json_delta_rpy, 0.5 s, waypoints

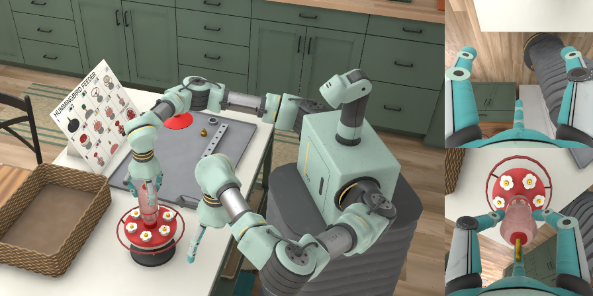R 574 -143 250, 0 0 -100, -93 37 0, 52, tips 0 -34 146, 29 17 146, -29 16 146. L 429 144 324, 0 0 -100, 0 -100 0, 142, tips 0 82 147, 71 -41 147, -71 -41 147. Base. Camera 633 1031 1362, -19 -76 -63, -97 23 1

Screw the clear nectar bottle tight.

{"right": {"position": {"x": 0.4, "y": -2.0, "z": -1.7}, "rotation": {"roll": 0.0, "pitch": 0.0, "yaw": -69.6}, "grip": 0.26, "thumb": {"thumb_x": 0.0, "thumb_y": 14.0, "thumb_z": -4.4}, "index": {"index_x": -17.6, "index_y": -10.3, "index_z": -6.6}, "middle": {"middle_x": 17.7, "middle_y": -10.1, "middle_z": -6.6}}, "left": {"position": {"x": -0.1, "y": -0.5, "z": 0.1}, "rotation": {"roll": 0.1, "pitch": 0.0, "yaw": 0.0}}}
